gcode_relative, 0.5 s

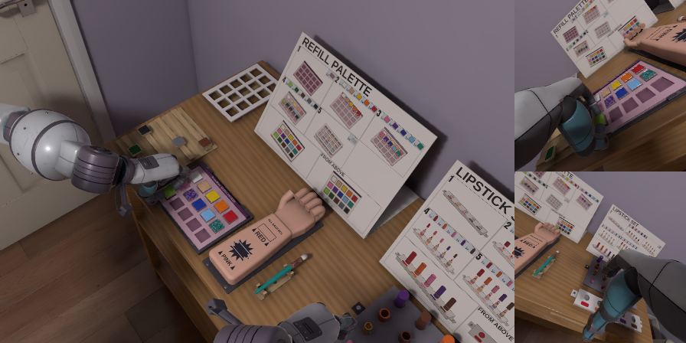R 626 -298 181, 0 0 -100, 100 0 0, 119, tips 21 -14 152, 30 130 154, 6 130 155. L 621 229 17, 12 9 -99, -99 -7 -13, 11, tips 24 -35 133, 27 -78 136, 9 -55 81. Camera 402 -493 1083, 33 49 -81, 83 -55 0

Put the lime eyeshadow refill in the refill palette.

T1 G91 G1 X0.0 Y0.1 Z0.0
T2 G91 G1 X-4.5 Y-5.0 Z-1.0 A0.0 B0.0 C0.0 S0.0
